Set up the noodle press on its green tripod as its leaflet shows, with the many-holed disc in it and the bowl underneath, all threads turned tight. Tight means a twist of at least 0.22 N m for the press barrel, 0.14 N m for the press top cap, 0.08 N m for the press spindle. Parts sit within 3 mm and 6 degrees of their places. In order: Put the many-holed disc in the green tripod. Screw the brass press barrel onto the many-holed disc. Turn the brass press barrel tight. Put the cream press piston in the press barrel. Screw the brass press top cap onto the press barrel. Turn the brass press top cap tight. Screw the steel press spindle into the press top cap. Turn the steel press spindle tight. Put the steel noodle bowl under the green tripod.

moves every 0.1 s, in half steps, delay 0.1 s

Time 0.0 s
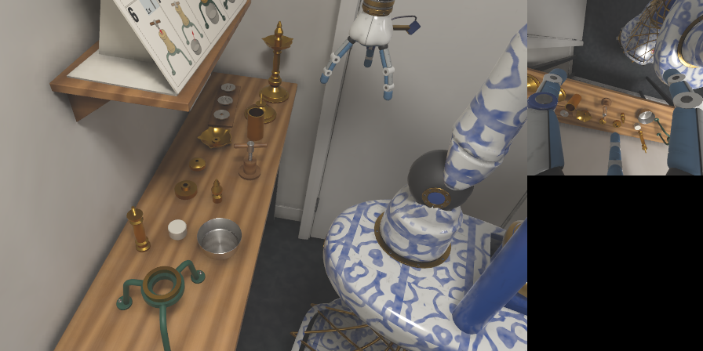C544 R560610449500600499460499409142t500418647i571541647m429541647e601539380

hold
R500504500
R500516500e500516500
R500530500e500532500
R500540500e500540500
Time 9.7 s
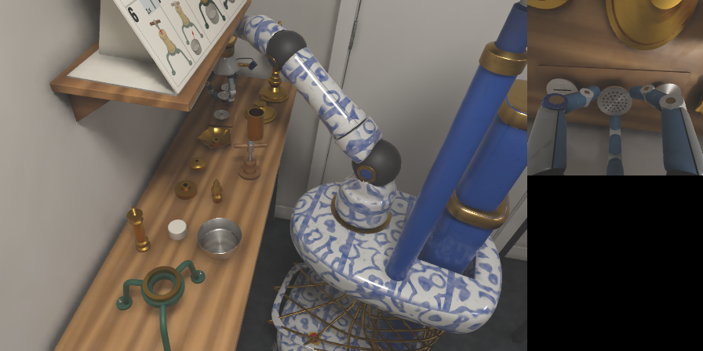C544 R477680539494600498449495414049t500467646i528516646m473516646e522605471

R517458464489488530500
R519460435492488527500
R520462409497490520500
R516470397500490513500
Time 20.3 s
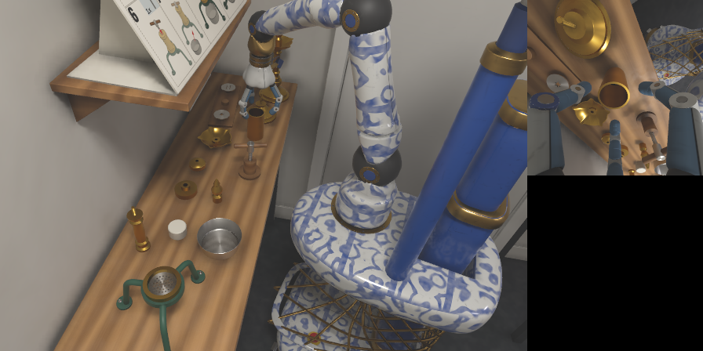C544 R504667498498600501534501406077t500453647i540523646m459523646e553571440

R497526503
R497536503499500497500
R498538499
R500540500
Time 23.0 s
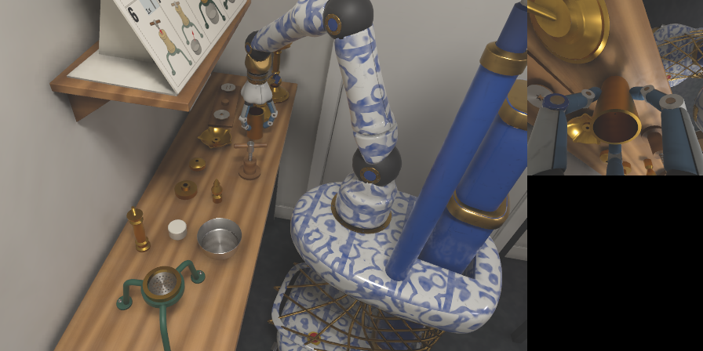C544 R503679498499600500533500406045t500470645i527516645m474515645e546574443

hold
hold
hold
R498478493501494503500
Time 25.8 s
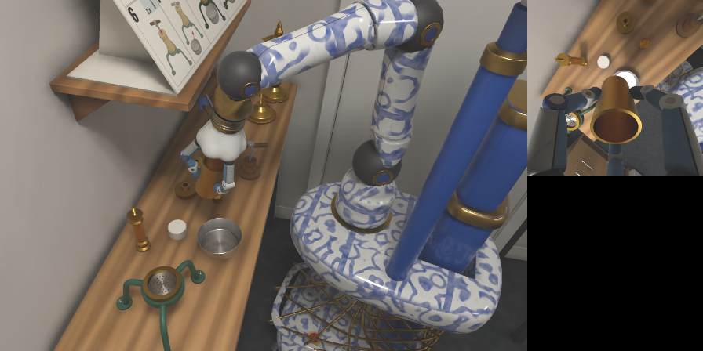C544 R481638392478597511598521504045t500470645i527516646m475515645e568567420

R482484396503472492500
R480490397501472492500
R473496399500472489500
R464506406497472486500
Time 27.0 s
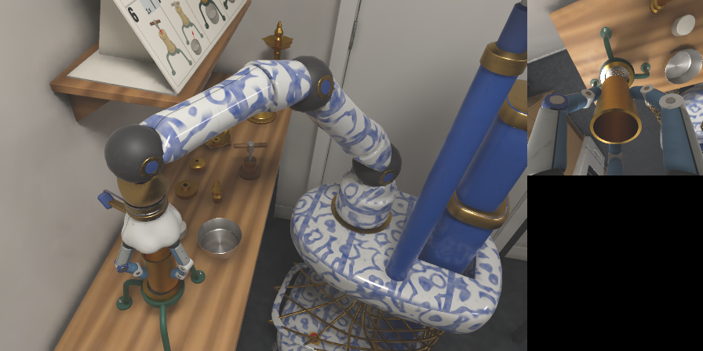C544 R464647346500600500585500553045t500470645i527516646m475515645e523588402

R500496500
hold
hold
hold
R495506509500494500500
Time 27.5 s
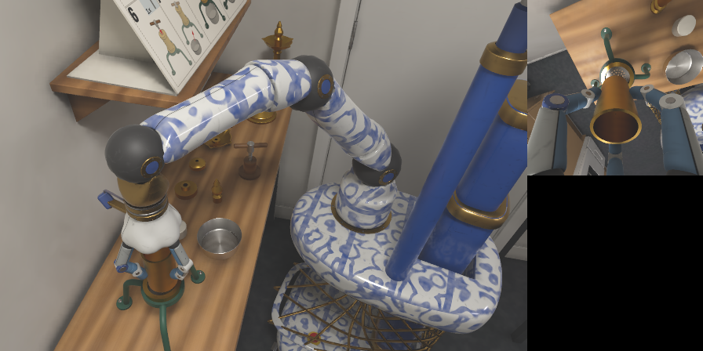C544 R464646346500600500585500553045t500470645i527516646m475515645e523588402

R489516513501490498500
R490522511501492498500
R495522507500494500500
R499518504500498500500
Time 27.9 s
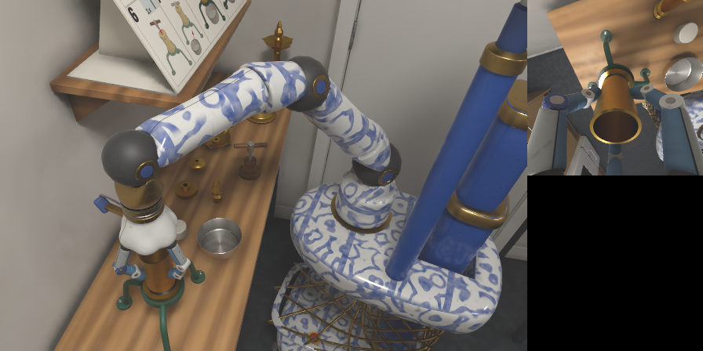C544 R462651348501600501582499557045t500470645i527516646m475515645e521589403

R499512502
R500506500
hold
hold
R500500500500516500500
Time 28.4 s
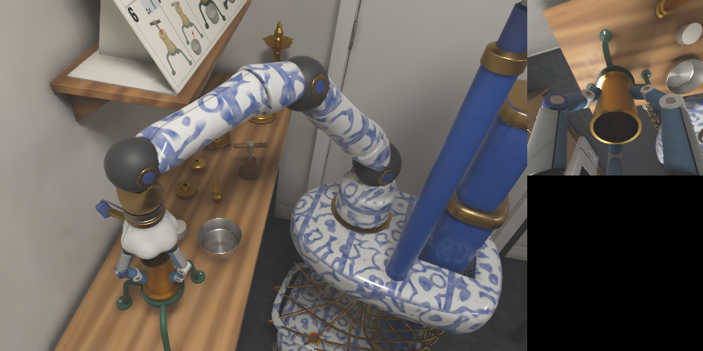C544 R462653348501600500582499558045t500470645i527516646m475515645e521589404

R500500500500536500500
R500500500500566500500
R500500500500594500500t500523491i470480482m528483484
R502500501500606500500
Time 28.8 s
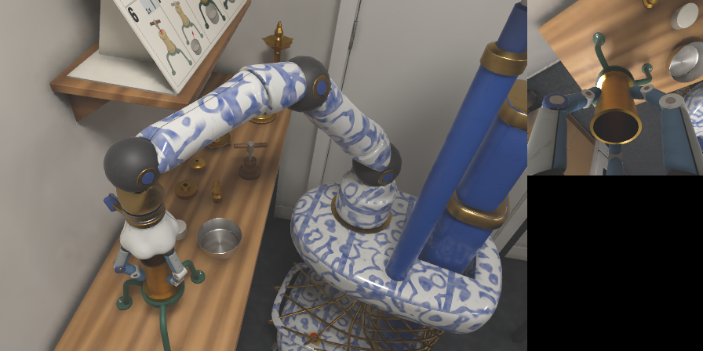C544 R462653348501600500595499532045t500470645i528515646m475515645e522588403

R502500501500608500500
R502500501500608500500
R502500501500608500500t500523491i470482483m526485485
R502500501500610500500
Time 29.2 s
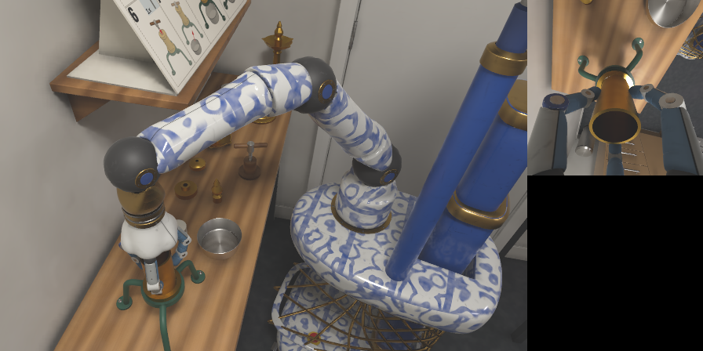C544 R462653348501600500584499445045t500469646i528514645m475514645e525587400

R502500501500610500500i471483484m526485486
R504500501500608500500
R504500501500608500500t500522491i472483484e513498481
R504500499500608500500
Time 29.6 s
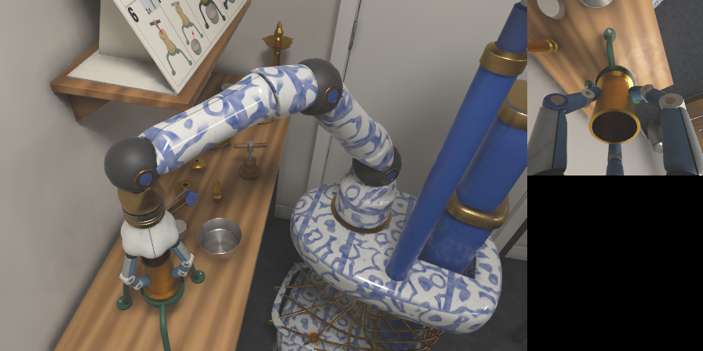C544 R462653348500600500526500404045t500469646i527515645m474514645e526587398

R504498499500608500500i473482485m526486486
R504498499498608499500
R504500499498610499500
R504498499500608500500
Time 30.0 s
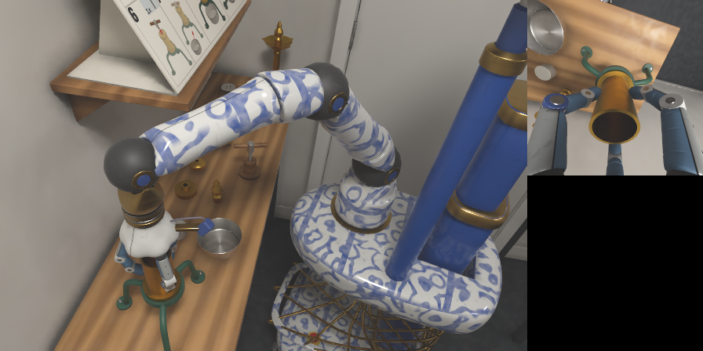C544 R462653349500600500447501415045t500469646i527515645m474514645e529587394

R505498498500608500500
R505498498500608500500i472482484m527485485
R505498498500608500500
R503498497500608500500
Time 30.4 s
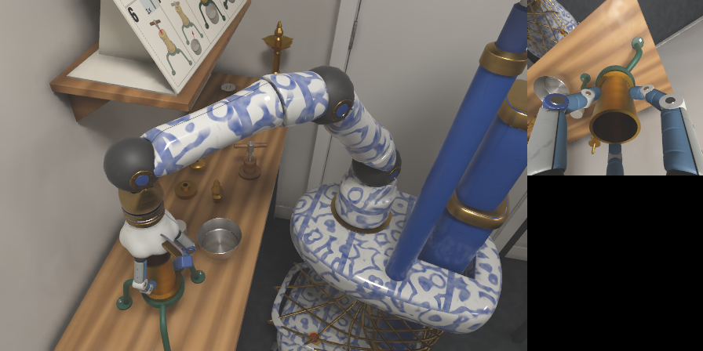C544 R462653349501600501400501492045t500469646i527515645m474515645e531587391

R503498497499606502500
R504498495499606502500e514500479
R504498495500608500500
R504498495500608500500
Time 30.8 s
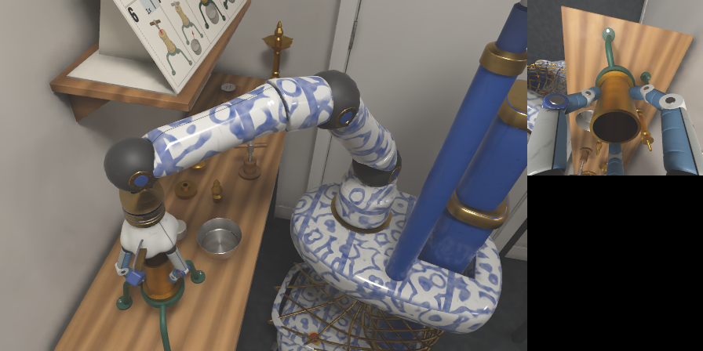C544 R462653349501600500419500559045t500469646i527515645m474515645e532587388

R503498497499608502500
R503498497499608502500
R501498496500606500500
R501498496500606500500
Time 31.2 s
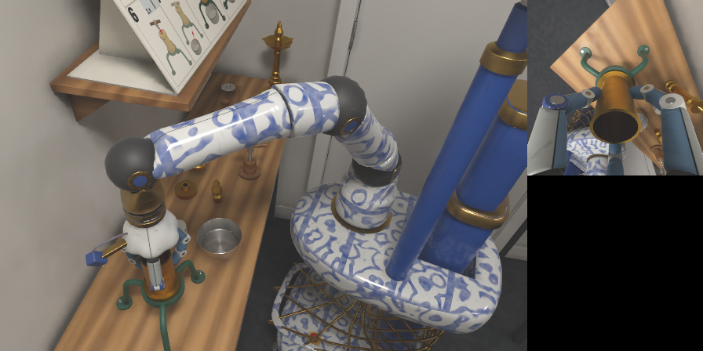C544 R462653349501600500489500599045t500469646i528515645m475515645e534588385

R501498496502608501500
R503498497502608501500
R503498499500602500500
R503498499500578500500e507510481
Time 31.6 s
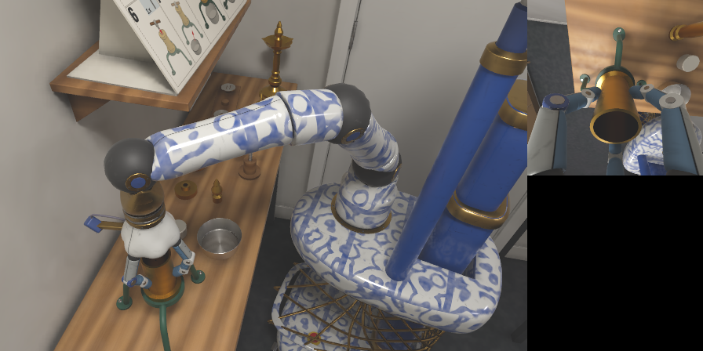C544 R462653349501600500572499570045t500469646i528515645m475515645e536589381

R503500499502550501500e510514474
R503500499502524501500
R503498499500508500500t500523491i470483483m525484485
Ri469483482m526483485
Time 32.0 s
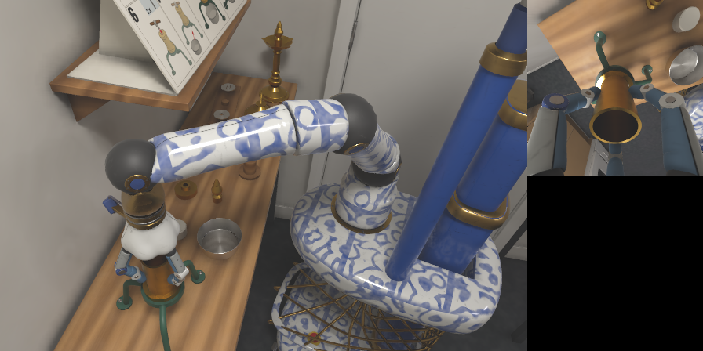C544 R462653349501600500590499543045t500469646i528514645m476515645e538591378

hold
R502500501t500518494i476486488m520487490
Rt500506498i491495497m507496497
Rt500499500i501500500m500501500
Ri501501500m499501500
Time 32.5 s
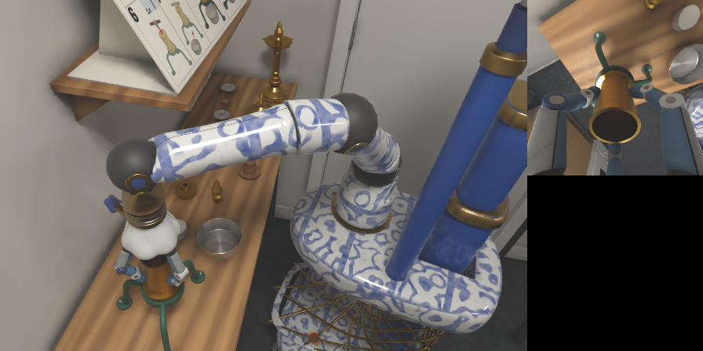C544 R462653349500600500591500542047t500467646i529515646m474515645e538591378

Rt500499500i501501500m499501500
Rt500499500i501501500m498501500
Rt500497500i502502500m497502500
R500500500i503502500
Ri501501500
Rt500499500i501501500m497502501
R500500500500498500500t500499500i500501500m497502501
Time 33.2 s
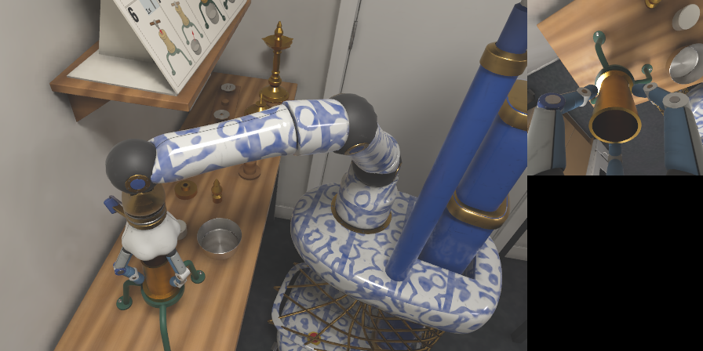C544 R462653348501600500591499543056t500463646i533517646m471517645e538591378

R500500500500484500500m497502501
R500500500500464500500i500502501m498501501
R500498500500434500500
R500498500499406497500t500499500
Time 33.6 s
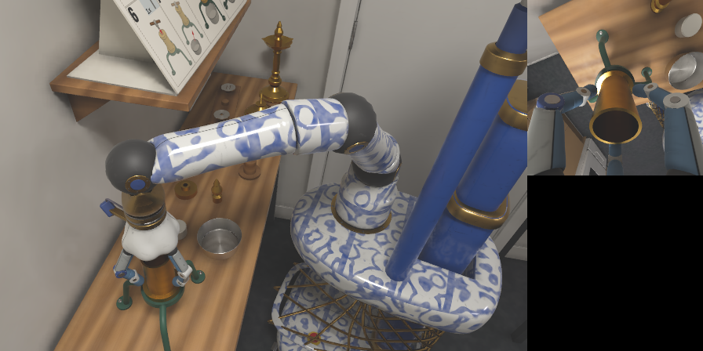C544 R462654348501600500584499554059t500462646i533518646m468519646e537591378

R499500502499394497500m499500500
R499500502500392500500e496494511
R500498500500392500500
R500498500500392500500
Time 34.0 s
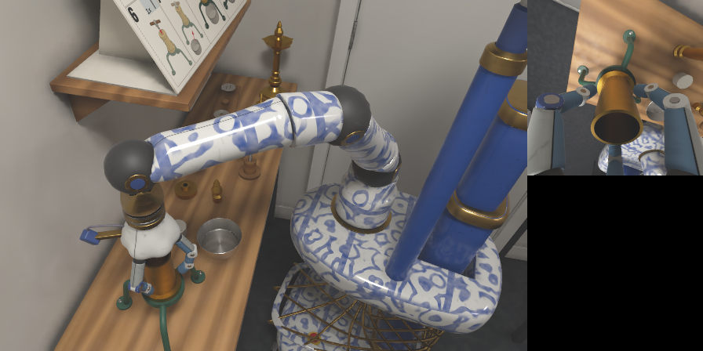C544 R462654349501600500523499597061t500462646i533519647m467519647e536589382

R499500502498392499500
R500500500498392499500
R500500500500392500500
R500498500500392500500
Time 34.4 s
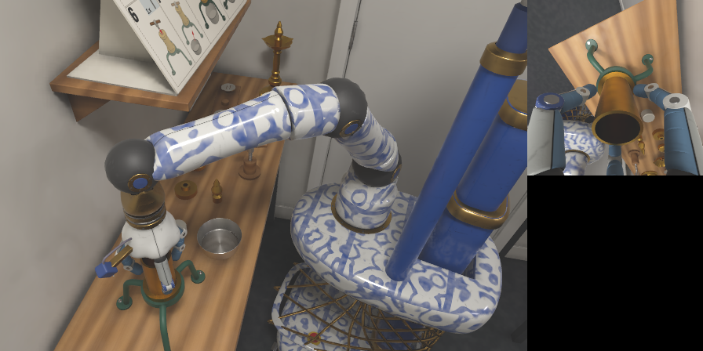C544 R462654349501600500445500583061t500462646i533519647m467519646e534588385

R500498500501392498500
R500500500501392498500
R500500500498392499500
R499498502498392499500e496496511
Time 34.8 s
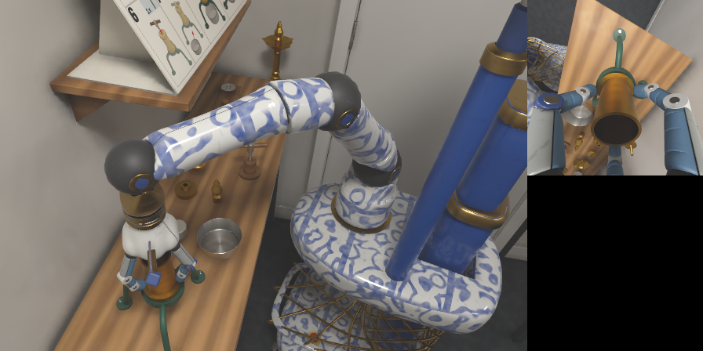C544 R462654348501600501401501516061t500462646i533519647m467519646e532587389

R499500502500392500500
R500500500500392500500
R500498500501392498500
R500498500501390498500
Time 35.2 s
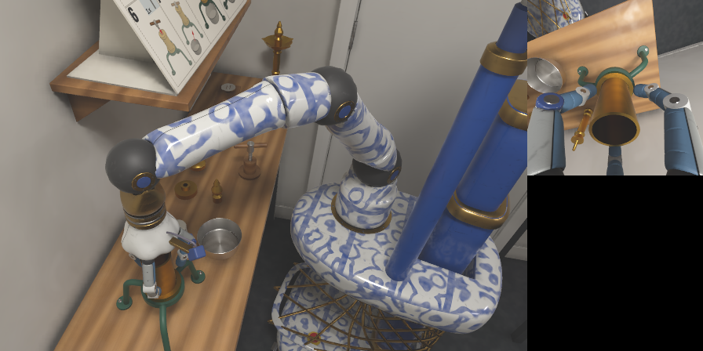C544 R462654348501600500421500439061t500462646i533519647m467519646e531586391

R500500500500392500500
R500500500500394500500
R500500500500392500500
R500500500500392500500
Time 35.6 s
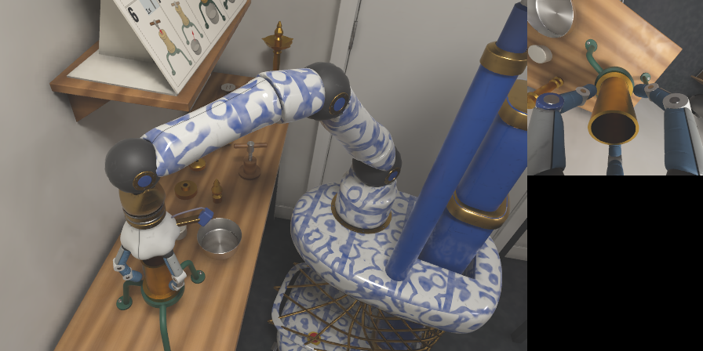C544 R462654348501600500501500400061t500462646i533519647m467519646e528587395

R501498503500392500500
R502500501501392498500
R500500500501392498500
R498500499498392499500e493502508
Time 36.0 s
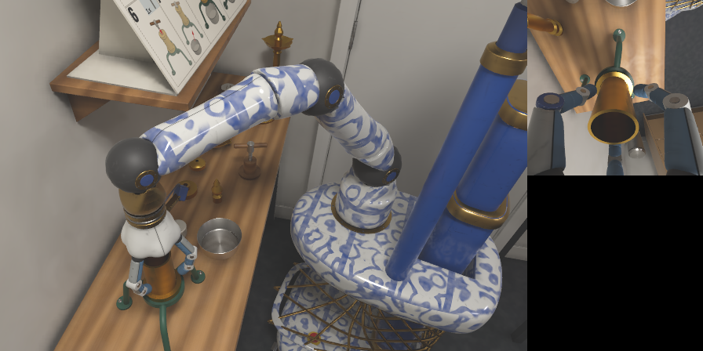C544 R462654348501600501574500433061t500462646i533519647m467519646e525587399

R500500500498392499500
R500500500500392500500
R499500502500392500500
R499498502500398500500
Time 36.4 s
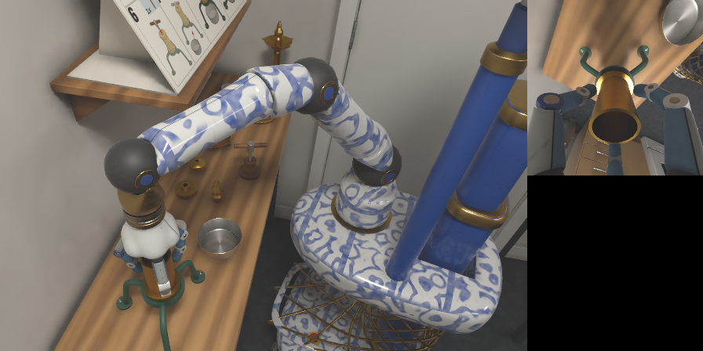C544 R462654348501600500600499499061t500462646i533519647m467519646e524588400

R502498501500422500500
R500500500500450500500
R500500500500476500500
hold
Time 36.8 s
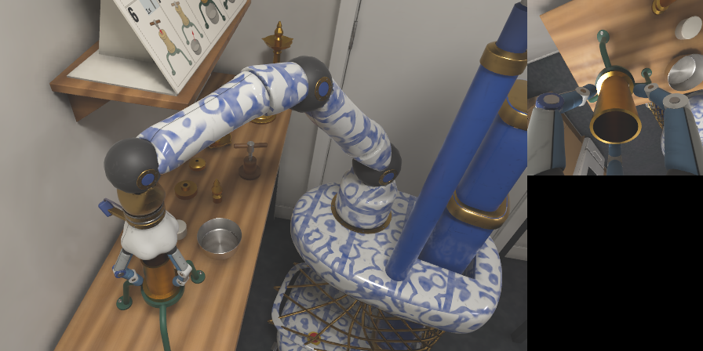C544 R462654348501600501583499556061t500462646i533519647m467519646e522588402

hold
Rt500502500i497498500m502499500
Rt500504500i496497500m504498500
Ri496497500
Rt500504500i495497500m504498500
